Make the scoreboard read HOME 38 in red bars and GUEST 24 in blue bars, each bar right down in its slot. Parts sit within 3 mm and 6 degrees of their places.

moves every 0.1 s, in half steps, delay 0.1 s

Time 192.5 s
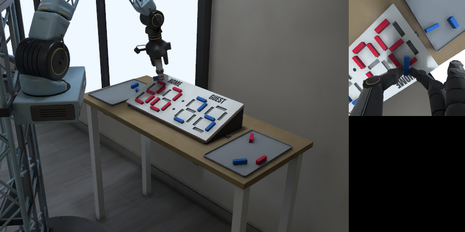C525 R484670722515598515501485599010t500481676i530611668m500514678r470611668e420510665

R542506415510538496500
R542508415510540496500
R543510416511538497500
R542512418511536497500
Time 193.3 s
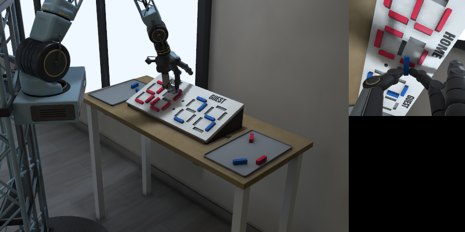C525 R499673692527594520545469584010t500481676i530611668m500514678r470611668e435506648

R525508455508520500500
R524508459508518500500
R522510457508518500500
R524512453508518500500
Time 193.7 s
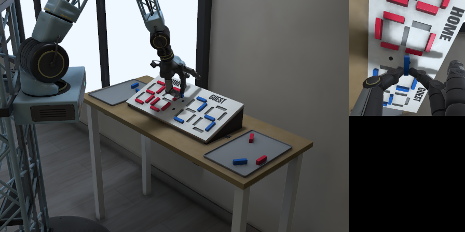C525 R504675683530593521556465575010t500481676i530611668m500514678r470611668e444506637

R525512452510518498500
R528514449510518498500e548508443
R529516447507516499500e542512452
R531518452506510500500e543516453
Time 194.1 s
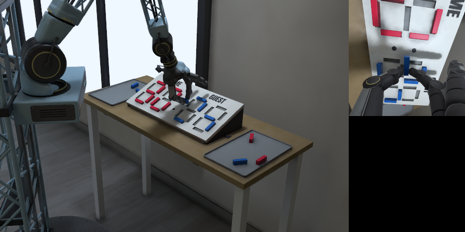C525 R510678673534591523564460565010t500481676i530611668m500514678r470611668e454508626

R531520454503506500500e542518454
R524518470
R511516489500502500500
R504508499
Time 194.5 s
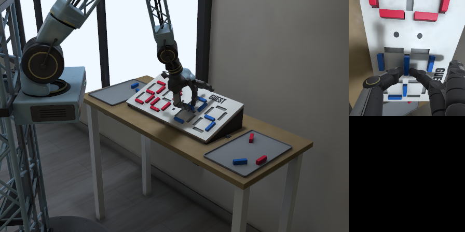C525 R514682667534591523566459563010t500481676i530611668m500514678r470611668e461511619

hold
hold
hold
hold
R504504501
